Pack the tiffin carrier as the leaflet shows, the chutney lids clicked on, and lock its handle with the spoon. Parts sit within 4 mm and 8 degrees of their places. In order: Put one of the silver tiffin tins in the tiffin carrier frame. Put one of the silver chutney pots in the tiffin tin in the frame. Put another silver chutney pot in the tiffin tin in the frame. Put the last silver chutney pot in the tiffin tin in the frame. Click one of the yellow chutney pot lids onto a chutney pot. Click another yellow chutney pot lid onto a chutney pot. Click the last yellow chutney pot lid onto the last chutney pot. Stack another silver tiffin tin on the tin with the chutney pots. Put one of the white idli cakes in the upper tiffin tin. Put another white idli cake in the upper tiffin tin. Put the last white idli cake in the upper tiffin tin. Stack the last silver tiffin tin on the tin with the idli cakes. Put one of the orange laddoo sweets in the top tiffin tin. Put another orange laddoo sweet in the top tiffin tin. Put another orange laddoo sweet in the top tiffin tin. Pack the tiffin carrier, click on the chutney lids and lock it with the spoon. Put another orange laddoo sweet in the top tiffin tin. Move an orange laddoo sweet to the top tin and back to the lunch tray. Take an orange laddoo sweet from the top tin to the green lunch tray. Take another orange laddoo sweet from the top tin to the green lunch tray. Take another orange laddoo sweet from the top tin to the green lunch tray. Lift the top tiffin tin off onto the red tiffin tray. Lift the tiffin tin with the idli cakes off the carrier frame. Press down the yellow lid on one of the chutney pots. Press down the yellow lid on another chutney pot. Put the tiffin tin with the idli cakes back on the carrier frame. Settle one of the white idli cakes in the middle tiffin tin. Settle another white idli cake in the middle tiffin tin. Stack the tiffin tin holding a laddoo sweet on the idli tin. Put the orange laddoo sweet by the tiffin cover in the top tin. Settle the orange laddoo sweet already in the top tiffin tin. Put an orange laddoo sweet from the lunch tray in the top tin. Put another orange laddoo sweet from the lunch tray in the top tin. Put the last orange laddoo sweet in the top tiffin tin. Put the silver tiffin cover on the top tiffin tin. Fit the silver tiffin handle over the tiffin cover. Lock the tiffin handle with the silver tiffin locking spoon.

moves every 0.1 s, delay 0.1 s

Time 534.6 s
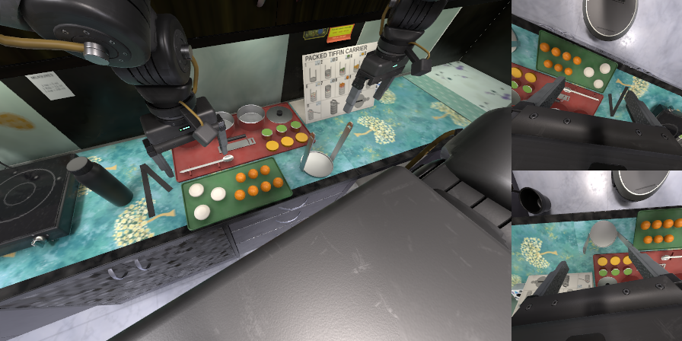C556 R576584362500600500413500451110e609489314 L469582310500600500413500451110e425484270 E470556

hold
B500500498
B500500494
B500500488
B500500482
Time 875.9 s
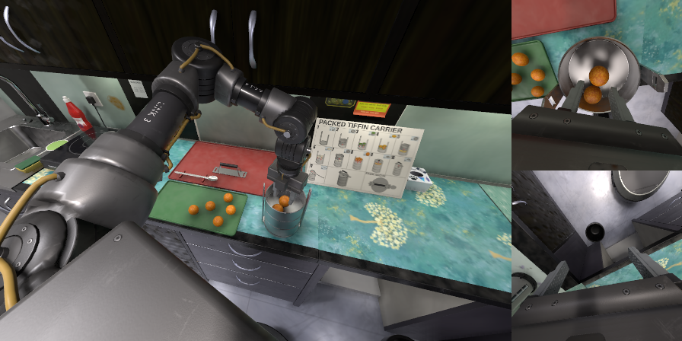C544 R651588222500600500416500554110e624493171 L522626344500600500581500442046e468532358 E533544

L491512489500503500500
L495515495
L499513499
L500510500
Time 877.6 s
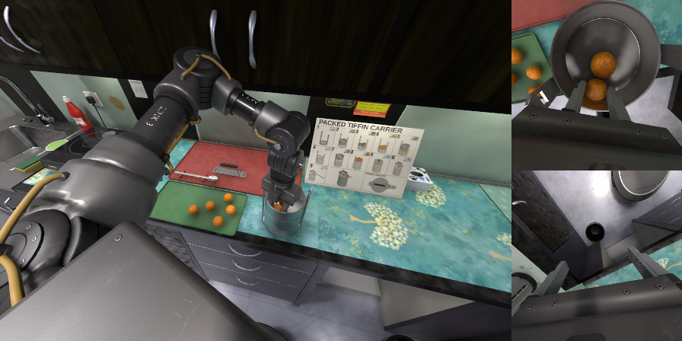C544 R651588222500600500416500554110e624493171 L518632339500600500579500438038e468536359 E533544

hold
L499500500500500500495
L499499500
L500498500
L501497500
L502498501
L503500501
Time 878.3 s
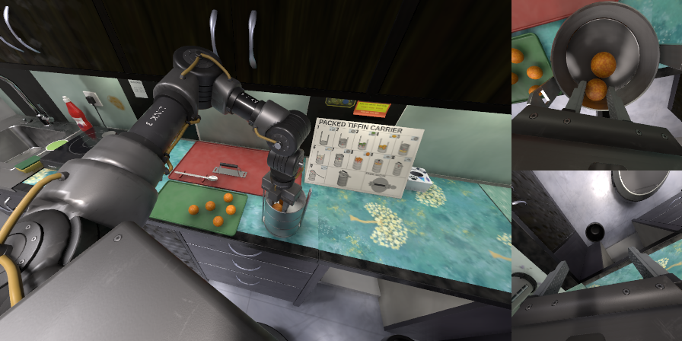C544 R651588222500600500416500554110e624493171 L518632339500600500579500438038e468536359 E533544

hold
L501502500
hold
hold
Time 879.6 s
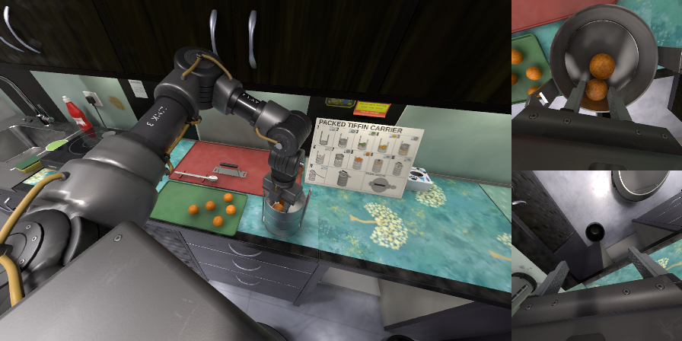C544 R651588222500600500416500554110e624493171 L519632340500600500578500438041e468536359 E533544

L500477499
L499472499
L496472497499499500500
L486478493499494500500
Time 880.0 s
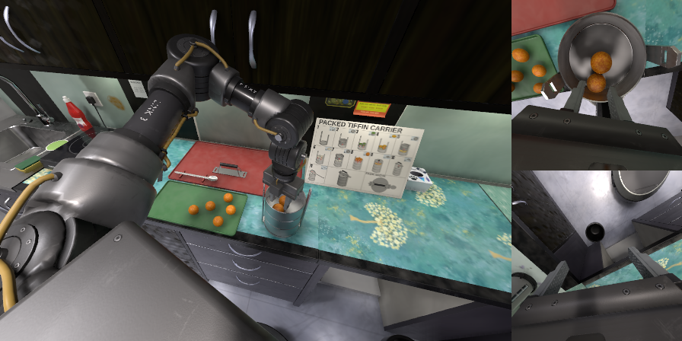C544 R651588222500600500416500554110e624493171 L519624339500600501578500438041e467530358 E533544

L473487490499488501500
L460497495499481501500
L451505504498477501500e454504505
L447515514498474501500
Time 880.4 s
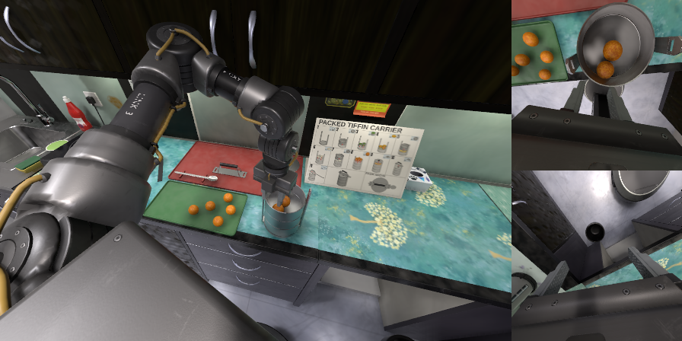C544 R651588222500600500416500554110e623493171 L510618337500600499586500449041e458526358 E533544

L450524521499473500500
L454534524501473500500
L459540524502473500500
L464544524502474501500
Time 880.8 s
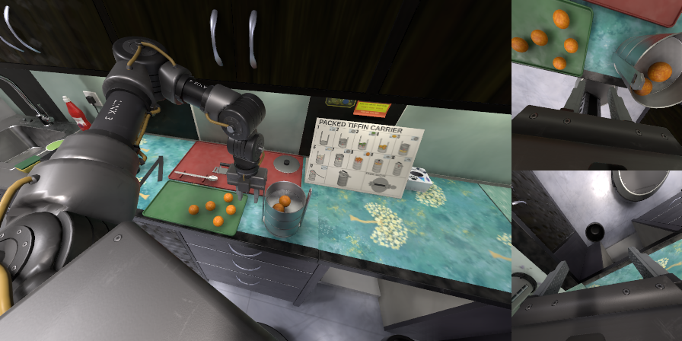C544 R651588222500600500416500554110e624493170 L492626343500600498598499483041e438533360 E533544

L467545524501474501500e471531499
L472541522501477500500e474524498
L477533519501481500500e481521497
L485521513501488500500e487513498
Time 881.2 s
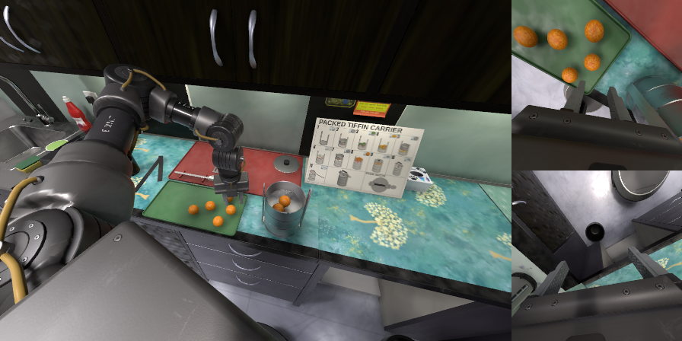C544 R651588222500600500416500554110e624493170 L478643352500600499599500516041e426545360 E533544

L492512507501493500500
hold
hold
hold
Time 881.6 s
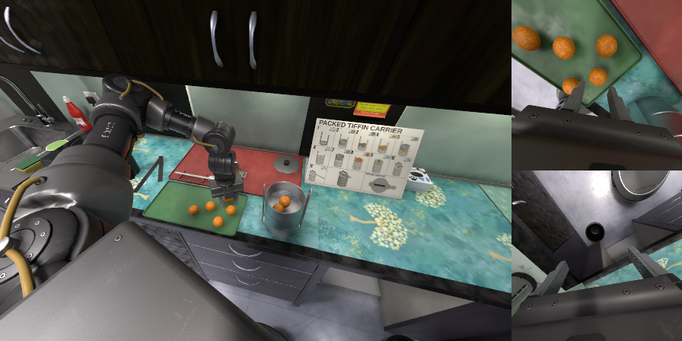C544 R651588222500600500416500554110e624493171 L474650356500600500596500528041e422550359 E533544

L500500500
hold
L500501500500500500507
L500503500
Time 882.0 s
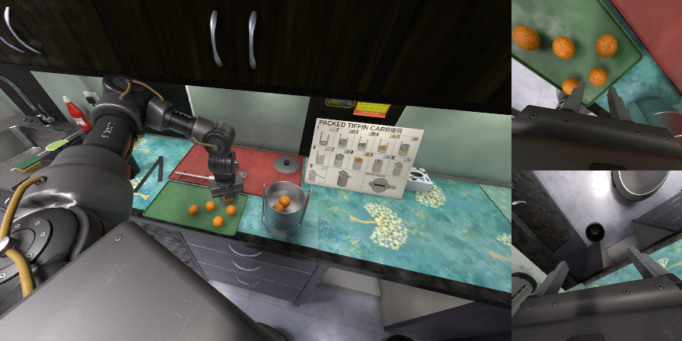C544 R651588222500600500416500554110e624493171 L474650356500600500596500528041e422550359 E533544

L500508500
L500515500
L500520500
L500522500
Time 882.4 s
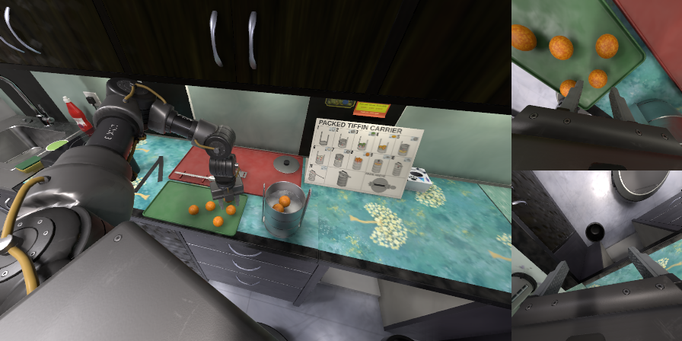C544 R651588222500600500416500554110e624493171 L474654356500600500596500528048e423552360 E533544

L500518500
L500512500
hold
L500502499
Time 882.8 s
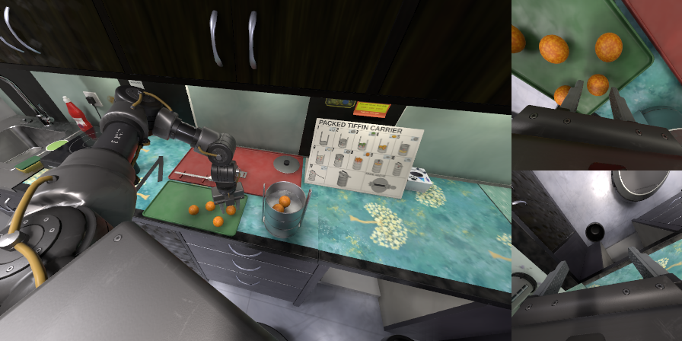C544 R651588222500600500416500554110e624493170 L474660356500600500596500528048e424556360 E533544

hold
hold
hold
L500500500500500500486
hold
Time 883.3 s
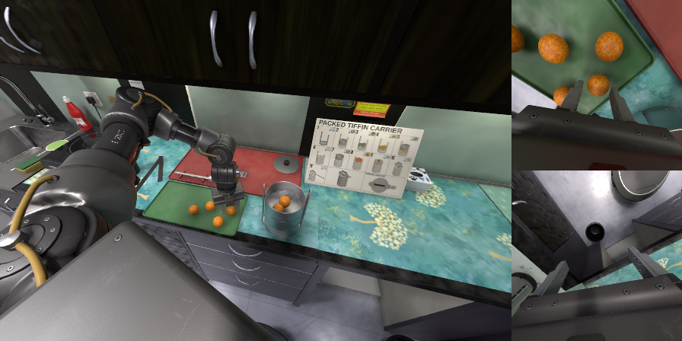C544 R651588222500600500416500554110e624493171 L474660356500600500596500528048e424557360 E533544

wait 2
L500499500
L500496500500500500496
L501492500
L503483501500499500500
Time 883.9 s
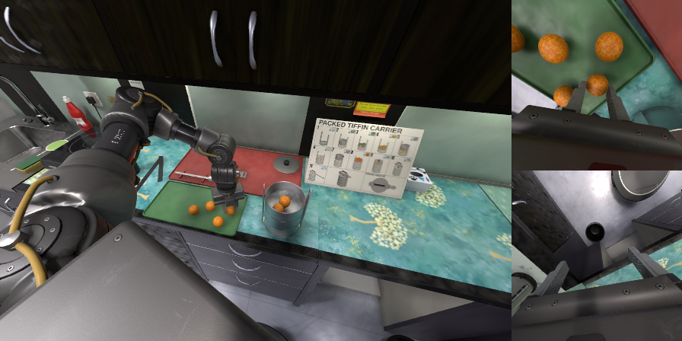C544 R651588222500600500416500554110e624493171 L474660356500600500596500528037e424556360 E533544

L507473501500496500500
L514461502500492500500
L521454503500489500500e515471501
L527449504500486500500e519465501
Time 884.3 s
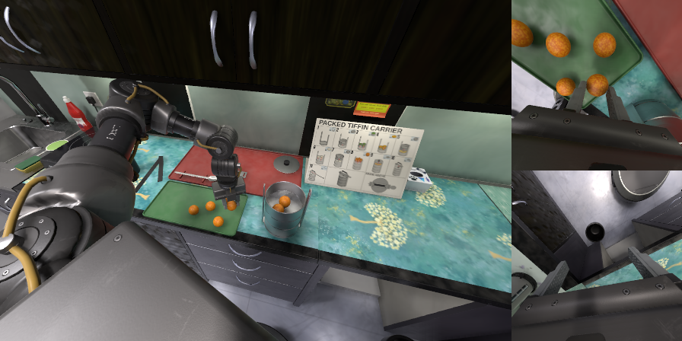C544 R651588222500600500416500554110e624493170 L477651356500600500594500533037e424551360 E533544

L530448505500485500500
L531447505499485500500
L530449505499485501500e526459496
L531449506500485500500e527457493
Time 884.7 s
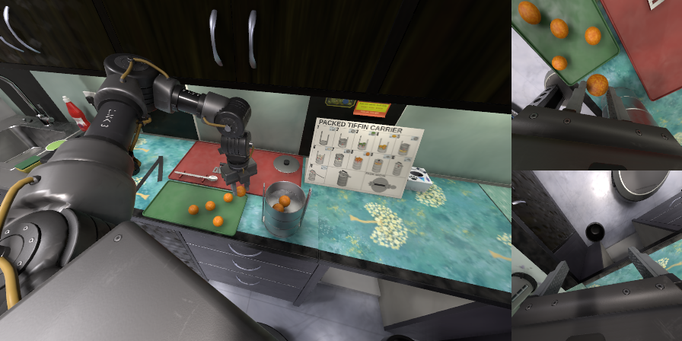C544 R651588222500600500416500554110e623493171 L488630358500600500586500550037e431538360 E533544

L532450505500485500500e527461492
L535455502500485500500e530463490
L538463499500486500500e535468490
L540478494500486500500e539479492
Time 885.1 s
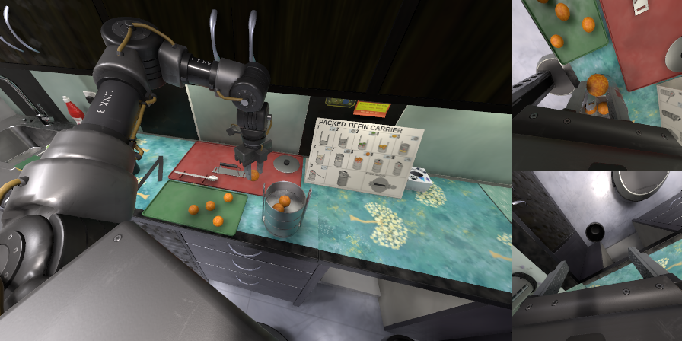C544 R651588222500600500416500554110e624493171 L500611360500600500574500567037e442522357 E533544

L541492488500487500500
L534508482500487500500
L524519478500487500500
L509526479500487500500
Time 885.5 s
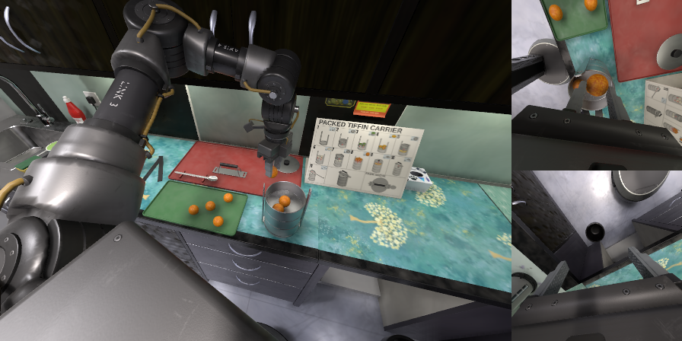C544 R651588222500600500416500554110e623493171 L515607356500600500561500579037e457518355 E533544

L499527482500489499500
L494520488500493499500
L495512493500496500500
L497504497
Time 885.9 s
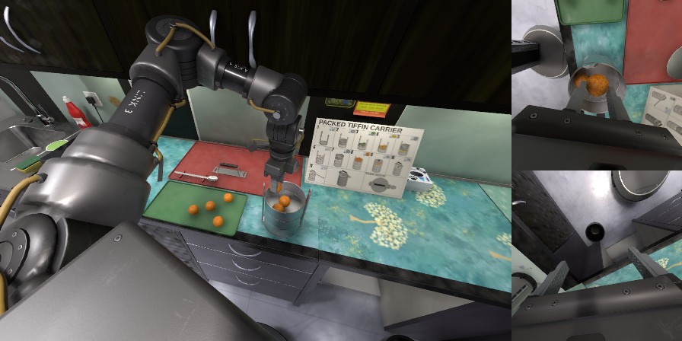C544 R651588222500600500416500554110e624493171 L517616349500600500549500587037e461524357 E533544

hold
hold
hold
hold
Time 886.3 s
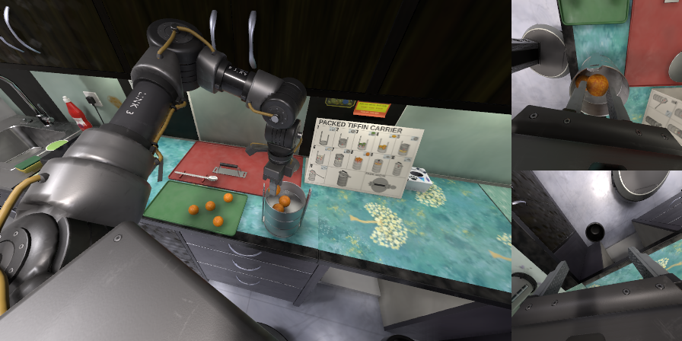C544 R651588222500600500416500554110e623493171 L516617348500600500548500588037e460525357 E533544

L500502500
L500505500500499500500
L499511500500498500500
L499515500
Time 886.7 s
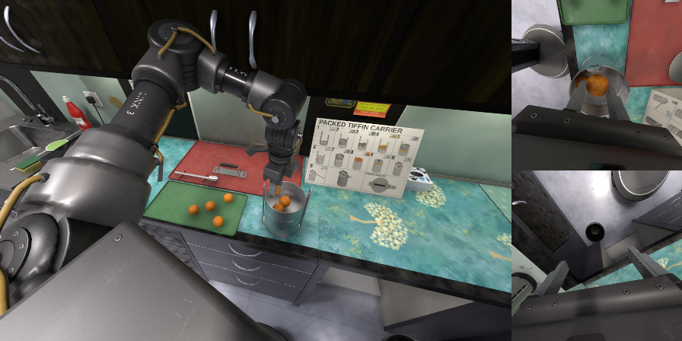C544 R651588222500600500416500554110e624493171 L516618348500600500547500588037e461526357 E533544

L498521501500498499500
L497524500e502514503
L497523501
L499518500
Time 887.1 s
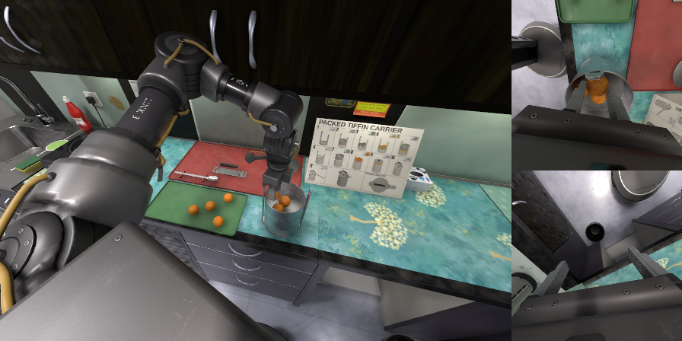C544 R651588222500600500416500554110e624493171 L516626348500600500545500589037e461531359 E533544

L500512500
L500507499
hold
hold
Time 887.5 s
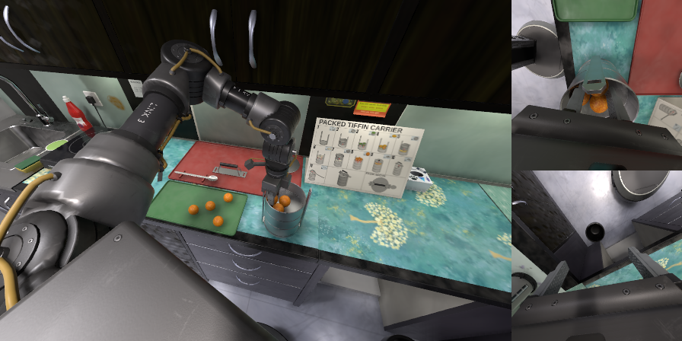C544 R651588222500600500416500554110e623493170 L515631348500600500545500589037e462534360 E533544

hold
L500500500500500500510
hold
hold
hold
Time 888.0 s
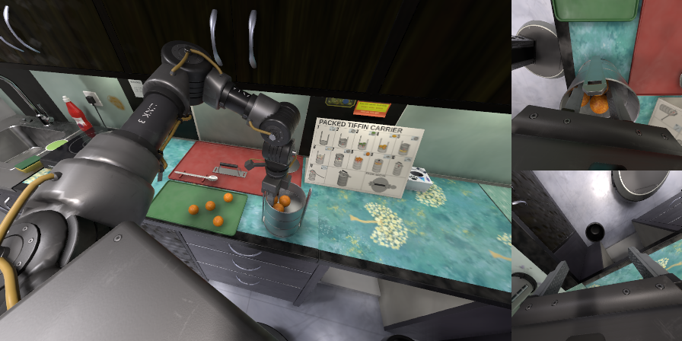C544 R651588222500600500416500554110e623493171 L515631348500600500545500589047e462534360 E533544

L500499500
L500496500500500500492
L500492500
L501484500
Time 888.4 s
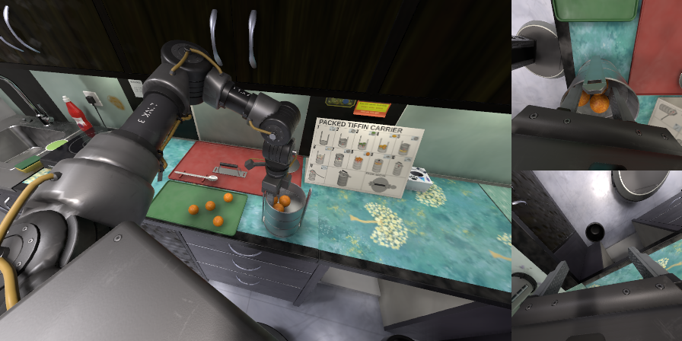C544 R651588222500600500416500554110e624493170 L515630348500600500545500589042e462534359 E533544

L502477500
L502471500
L500468501500501500500
L495464504499502499500
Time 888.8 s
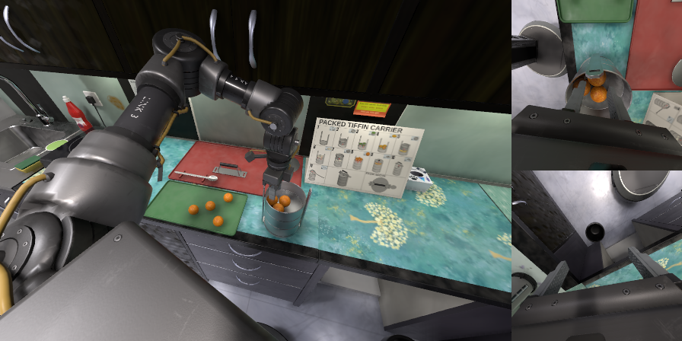C544 R651588222500600500416500554110e623493171 L516621348500600500545500589039e461529358 E533544

L488464508498504498500e476475494
L478474514499506499500e470482496
L469490518500508500500e469493499
L460510521501510502500
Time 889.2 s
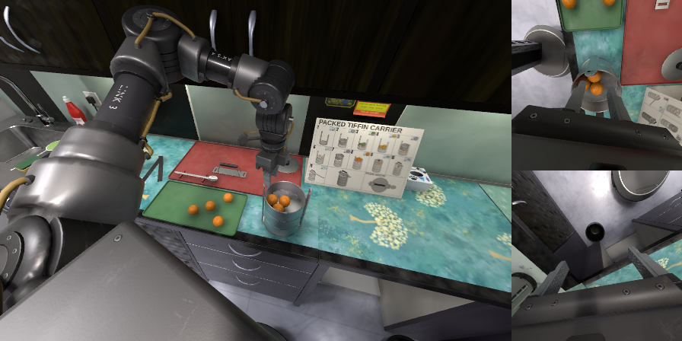C544 R651588222500600500416500554110e624493171 L510610352502600499551500586039e453520357 E533544

L457523524501512502500
L457535523501515502500
L460541522500517501500
L462545519500518500500
